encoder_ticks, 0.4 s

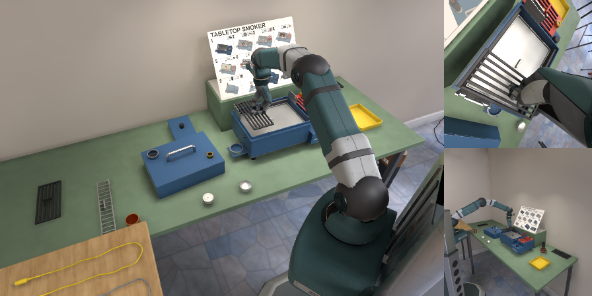R joints 40 56 59 74 94, 559 -369 203, 32 52 -80, -63 -52 -58, 0, tips 39 61 114, 21 49 122, 5 41 112. Torso joints 650. Base. Camera 76 519 960, 43 -58 -69, -82 -57 -3
2498,2681,2723,2891,3120,0,39,61,114,21,49,122,5,41,112,650,0,0,2048

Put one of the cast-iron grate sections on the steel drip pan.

2492,2713,2730,2851,3120,0,17,58,117,22,46,120,5,41,112,650,0,0,2048
